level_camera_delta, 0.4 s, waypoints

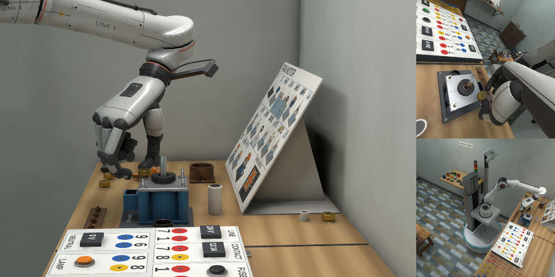R -141 311 1226, 1 100 0, -67 1 -74, 12, tips 20 42 155, 25 88 157, 9 62 105, -14 57 94, -30 55 84. Base. Camera 390, 0 19 98, 100 0 0

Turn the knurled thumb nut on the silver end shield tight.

R525501510500500500496t506504499i500499500m500500500r500500500l501501500 B500500500
